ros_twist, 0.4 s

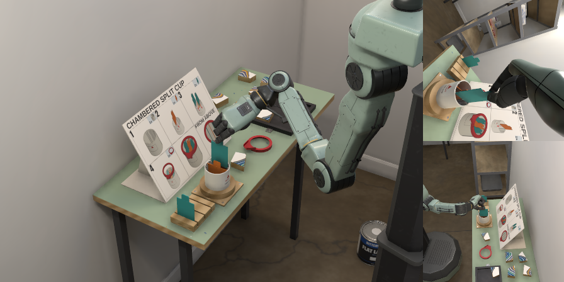R 582 22 203, 55 23 -80, -9 97 22, 0, tips 20 47 148, 22 63 150, 8 54 76, -14 51 67. Camera -569 1154 1390, 58 -55 -60, -70 -71 -2

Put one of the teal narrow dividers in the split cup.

twist: {linear: {x: 0.000, y: 0.000, z: -0.013}, angular: {x: 0.00, y: 0.00, z: 0.00}}
gripper: {position: 0.000}
thumb: {thumb_x: 0.000, thumb_y: 0.000, thumb_z: 0.000}
index: {index_x: 0.000, index_y: 0.000, index_z: 0.000}
middle: {middle_x: 0.000, middle_y: 0.000, middle_z: 0.000}
ring: {ring_x: 0.000, ring_y: 0.000, ring_z: 0.000}
